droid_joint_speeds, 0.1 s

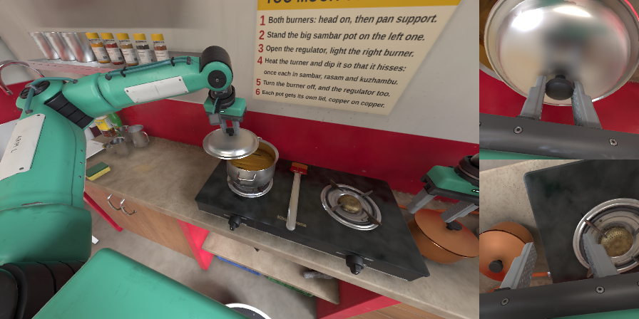R joints 116 65 -106 115 103 -93 50, 499 -338 1013, -1 0 -100, 1 100 0, 58. L joints 110 49 -89 113 90 -92 65, 571 219 1094, 34 1 -94, -2 100 0, 31. Torso joints 567. Base. Head 20 40. Camera 135 29 1367, 72 26 -65, 34 -94 0

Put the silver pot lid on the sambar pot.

[0.00, 0.00, 0.00, 0.01, 0.00, 0.00, 0.01, 0.47, -0.13, -0.44, 0.04, -0.16, -0.07, 0.12, 0.02, 1.00, 0.000, 0.000, 0.000, 0.00, 0.00, 0.00]
